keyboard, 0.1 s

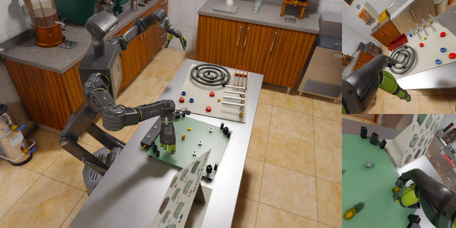R 27 998 884, -1 100 1, 9 1 -100, 28, tips 15 26 124, 24 68 125, 6 69 125, -10 40 61, -21 40 56. L 51 780 1568, 0 100 0, -100 0 3, 96, tips 15 12 123, 21 -106 124, 4 -106 125, -13 -107 122, -28 -104 102. Base. Camera 1948, 2 65 76, 100 -3 0

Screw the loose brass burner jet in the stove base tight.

R> d1 q12 x2 little 0 1 1
